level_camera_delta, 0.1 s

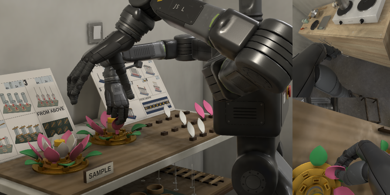R -105 400 1661, -14 92 36, 35 39 -85, 0, tips 15 40 124, 23 54 125, 6 53 125, -10 43 56, -22 41 51. L -97 188 1002, 0 100 0, 99 0 17, 96, tips 15 12 123, 21 -106 124, 4 -106 125, -13 -107 122, -28 -104 102. Base. Camera 504, 0 19 98, 100 3 0

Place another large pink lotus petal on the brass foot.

R501500501500500500500t500510497i499495498m499494497r500500500l500500500 L500500500500500500500 B500500500
